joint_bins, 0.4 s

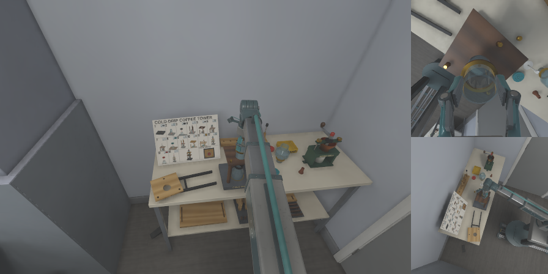R joints 9 98 112 115 0 -98 -50, 721 -111 274, 0 0 -100, 65 -76 0, 55. Torso joints 701. Camera 40 160 921, 76 -9 -64, -11 -99 0

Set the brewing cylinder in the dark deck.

128 121 127 127 128 135 128 119 128
